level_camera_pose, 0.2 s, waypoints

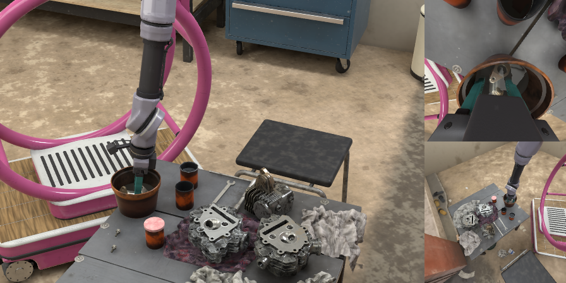R -204 1197 1578, -14 99 -1, 8 0 -100, 45. Camera 1232, 0 54 84, 100 0 0
R449799645486599499508500400045

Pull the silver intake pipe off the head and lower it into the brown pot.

R450791645486599499508500400045
